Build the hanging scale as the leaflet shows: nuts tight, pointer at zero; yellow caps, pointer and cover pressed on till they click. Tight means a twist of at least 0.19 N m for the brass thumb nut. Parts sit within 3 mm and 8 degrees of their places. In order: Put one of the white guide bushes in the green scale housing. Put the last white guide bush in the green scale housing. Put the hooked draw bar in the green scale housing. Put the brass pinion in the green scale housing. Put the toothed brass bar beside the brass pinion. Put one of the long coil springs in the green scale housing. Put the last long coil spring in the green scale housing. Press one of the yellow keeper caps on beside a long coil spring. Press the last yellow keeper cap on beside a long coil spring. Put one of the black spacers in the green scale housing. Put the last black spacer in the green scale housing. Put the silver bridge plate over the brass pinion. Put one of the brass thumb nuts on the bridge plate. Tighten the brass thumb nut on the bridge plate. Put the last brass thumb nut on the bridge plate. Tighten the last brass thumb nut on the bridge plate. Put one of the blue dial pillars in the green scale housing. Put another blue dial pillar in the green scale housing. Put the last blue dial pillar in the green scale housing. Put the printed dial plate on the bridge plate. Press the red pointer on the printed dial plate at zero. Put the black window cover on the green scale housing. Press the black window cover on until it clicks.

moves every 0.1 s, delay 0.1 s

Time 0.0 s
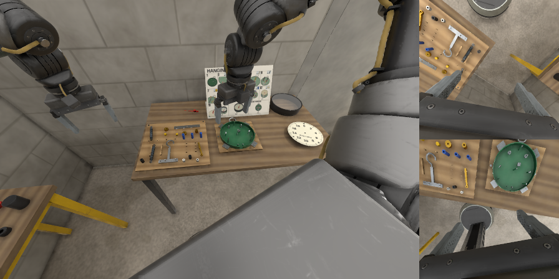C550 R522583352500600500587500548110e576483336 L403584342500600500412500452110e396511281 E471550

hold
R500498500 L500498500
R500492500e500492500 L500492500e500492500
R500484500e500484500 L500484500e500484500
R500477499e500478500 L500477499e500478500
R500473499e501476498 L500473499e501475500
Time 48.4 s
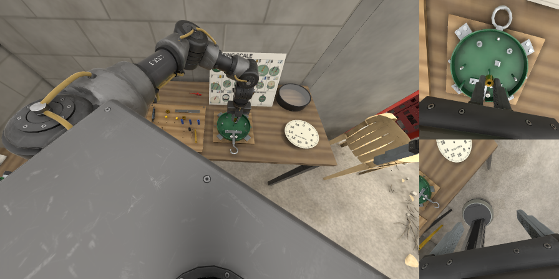C563 R616580273500600500582500443110e626480217 L537661368500600500600500494017e485561366 E534563

L500501499
L499503499
L499504499
L499504500
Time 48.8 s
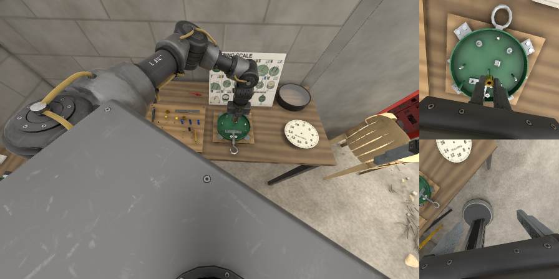C563 R616580273500600500582500443110e626480217 L537662368500600500600500494017e485561366 E534563

L500504500
L500504500
hold
hold
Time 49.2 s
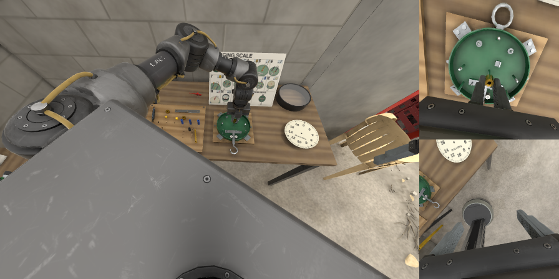C563 R616580273500600500582500443110e626480217 L537663368500600500600500494017e485563366 E534563

hold
L500507500
L500515500
L500521499
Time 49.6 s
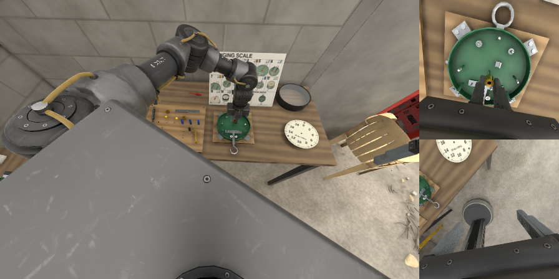C563 R616580273500600500582500443110e626480217 L537665368500600500600500494017e485563366 E534563

L500523500
L499520500
L500514500
L500507500
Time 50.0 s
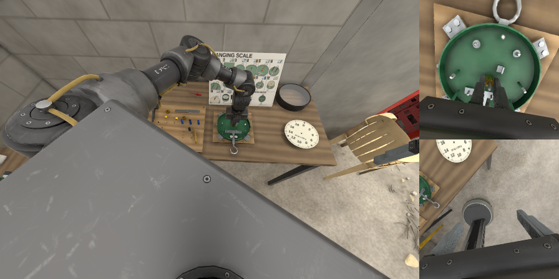C563 R616580273500600500582500443110e626480217 L537674368500600500600500494017e487569364 E534563

hold
hold
hold
L500500500500500500510
L500500500500500500505
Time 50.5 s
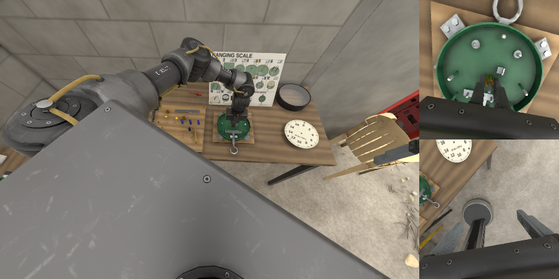C563 R616580273500600500582500443110e626480217 L537675368500600500600500494017e487570363 E534563

hold
hold
L500499499
L500494499
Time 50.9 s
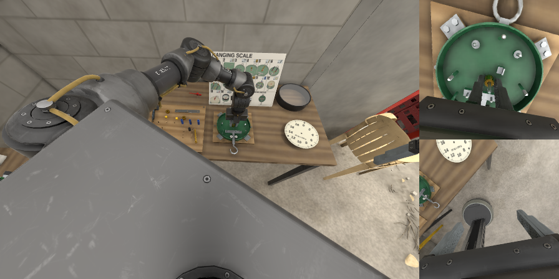C563 R616580273500600500582500443110e626480217 L537675368500600500600500494022e487570363 E534563

L500487500
L500478501
L497471499500500500495
L481474493500498500500
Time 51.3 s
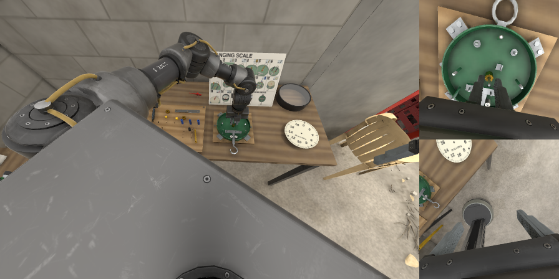C563 R616580273500600500582500443110e626480217 L537669368500600500600500494022e486567364 E534563

L463481486500497500500
L449491482500496500500e455493515
L445497481499496500500e453496512
L444500480499495500500e452499509
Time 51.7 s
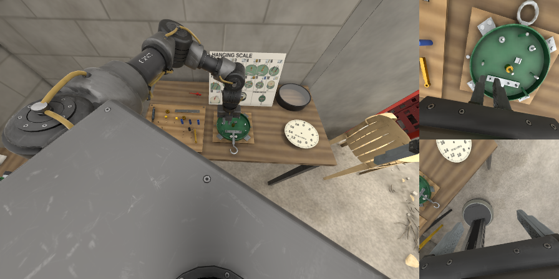C563 R616580273500600500582500443110e626480217 L522661362500600501600500498017e473562370 E534563

L445500479499495500500e451500506
L446500479500496500500
L445502479500496501500
L446507479499496501500
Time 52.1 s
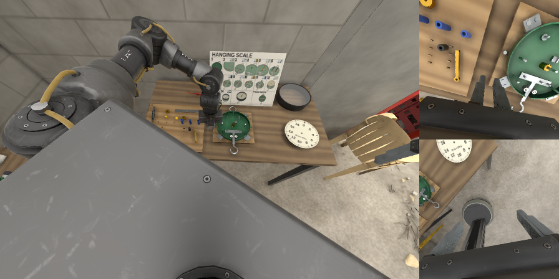C563 R616580273500600500582500443110e626480217 L500661354501600501600499504017e453561373 E534563

L451513482499496500500
L464524487500497500500
L480530493500498500500
L492525497
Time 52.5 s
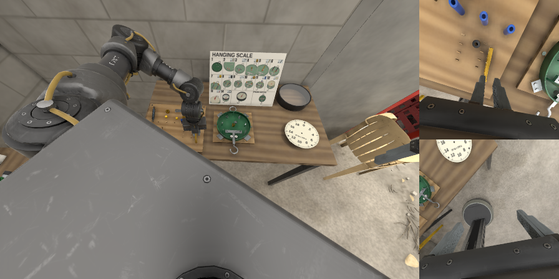C563 R616579273500600500582500443110e626480217 L483668348500600500600500510017e437565371 E534563

L499514499
hold
L500501500
hold
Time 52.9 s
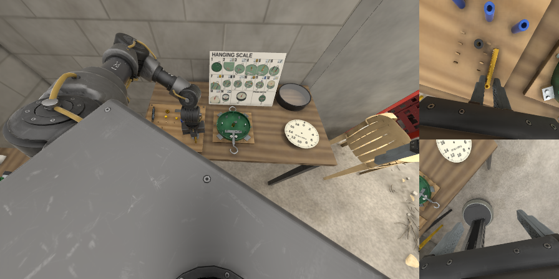C563 R616580273500600500582500443110e626480217 L481674347500600500599500510017e435570370 E534563

hold
hold
L500505500
L500510500500501500500e505504499
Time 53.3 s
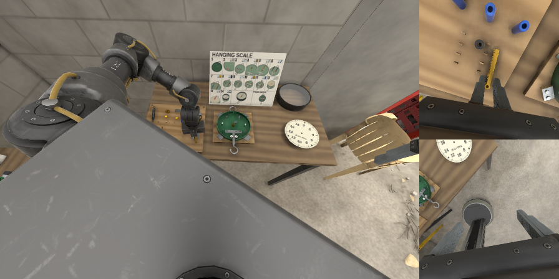C563 R616580273500600500582500443110e626480217 L481674347500600500599500510017e435570370 E534563

L500512500
L500509500
L499506500
hold
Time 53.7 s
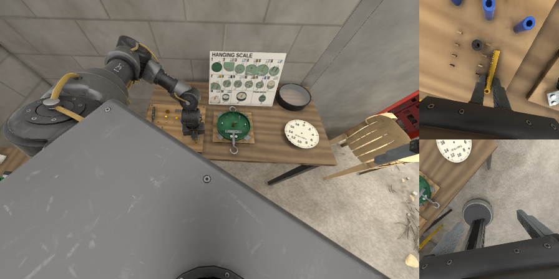C563 R616580273500600500582500443110e626480217 L481678347500600500600500509017e436572369 E534563

hold
L500499500500500500483
hold
hold
hold
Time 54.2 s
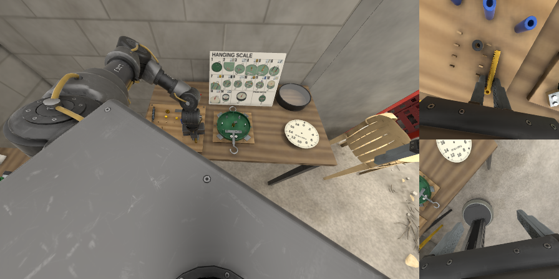C563 R616580273500600500582500443110e626480217 L481678347500600500600500509016e436572369 E534563

hold
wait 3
L500494500
L500488500
L500485500
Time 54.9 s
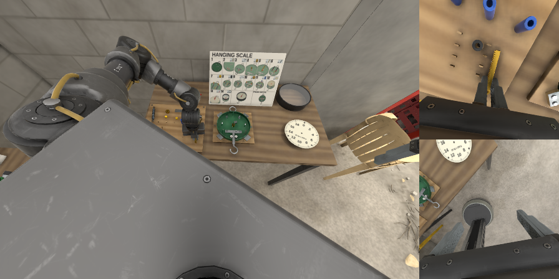C563 R616580273500600500582500443110e626480217 L481678347500600500600500509009e436572369 E534563

L502483500
L509471502
L520462505500501500500
L535468509500503501500
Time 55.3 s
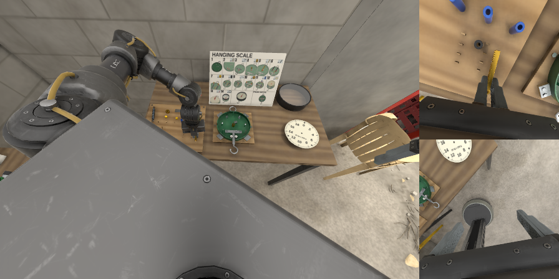C563 R616580273500600500582500443110e626480217 L483670347501600500600499509009e436567370 E534563

L548483512500504501500
L555494514500504501500e552495503
L557498515500504500500e552496500
L556499514500504500500e550497497
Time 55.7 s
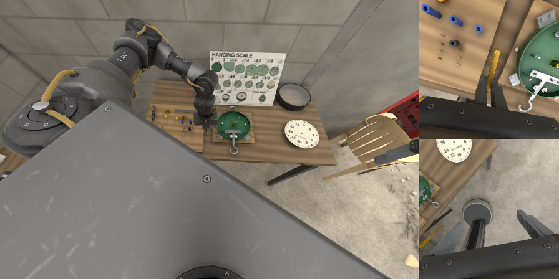C563 R616580273500600500582500443110e626480217 L500661352500600500600500505009e451562373 E534563

L556499514501504499500e549498494
L556498514501504499500
L555500514501504499500
L553504514500504500500
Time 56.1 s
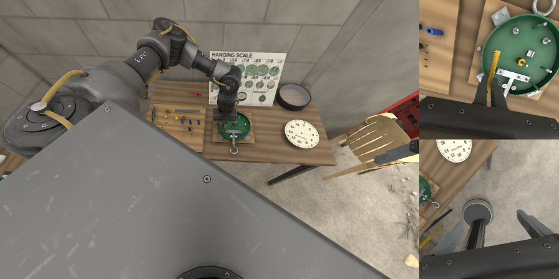C563 R616580273500600500582500443110e626480217 L522661358500600500600500499009e472561371 E534563

L545509512500504500500
L528513507
L511515503
L500513501
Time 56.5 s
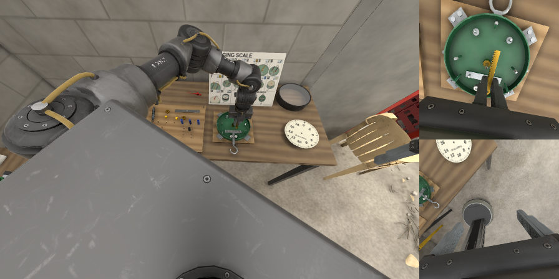C563 R616580273500600500582500443110e625480217 L540664362499600499600500494009e488564365 E534563

L498510500
L499508500
L500507500
hold
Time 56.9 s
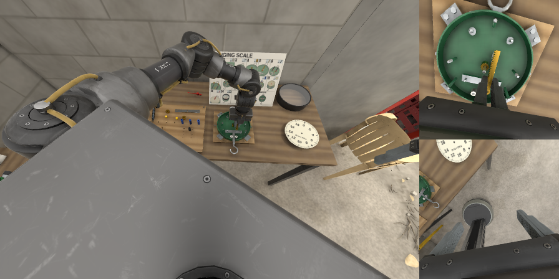C563 R616580273500600500582500443110e626480217 L541668362500600500600500494009e489567363 E534563

hold
hold
hold
hold
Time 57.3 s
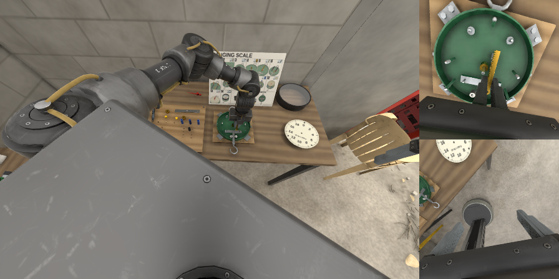C563 R616580273500600500582500443110e626480217 L540669362500600500600500494009e489567363 E534563

L500502500500501500500
L501503500500502500500
L500504499
L500503500
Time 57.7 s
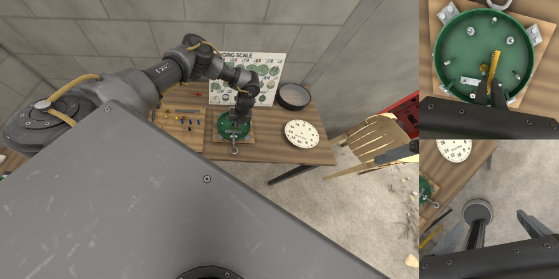C563 R616580273500600500582500443110e626480217 L541670362500600500600500493009e489568363 E534563

L499504500
L500504500
L499504499500499500500
L500504500500497500500
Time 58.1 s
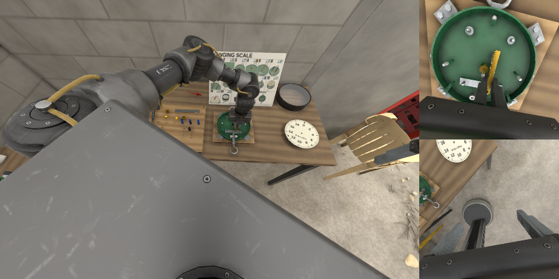C563 R616580273500600500582500443110e626480217 L541672362500600500600500492009e490569363 E534563

L500505500
L500506500
L500505500
hold
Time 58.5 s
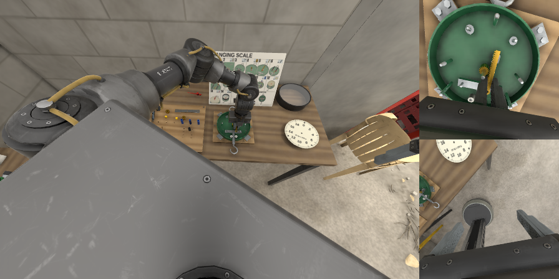C563 R616580273500600500582500443110e626480217 L540674362500600500600500495009e490571362 E534563

hold
L499500500500500500510
L499500500500500500505
hold
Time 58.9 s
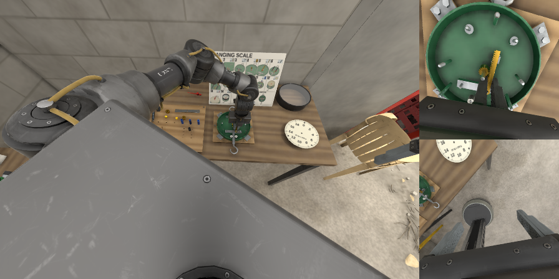C563 R616580273500600500582500443110e626480217 L541674363500600500600500495009e490571362 E534563

hold
L500499500
L500494500
L500487500
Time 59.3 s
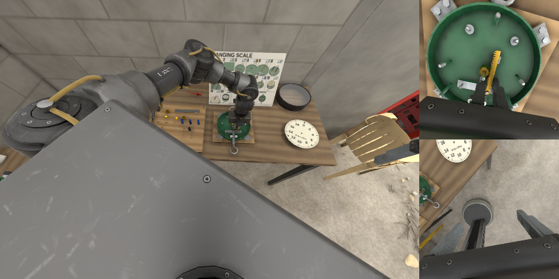C563 R616580273500600500582500443110e626480217 L540674363500600500600500495014e490571362 E534563

L500478500
L497471499500500500512
L479473497e478479514
L459481495
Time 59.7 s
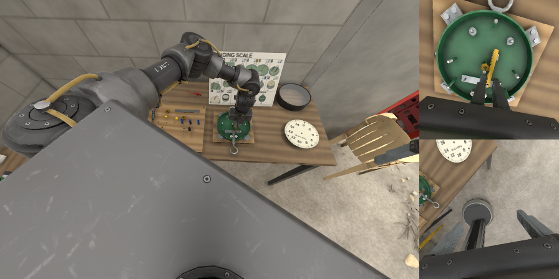C563 R616580273500600500582500443110e626480217 L540667362500600500600500495014e488566364 E534563

L444491494
L441497493
L439500492
L440500492
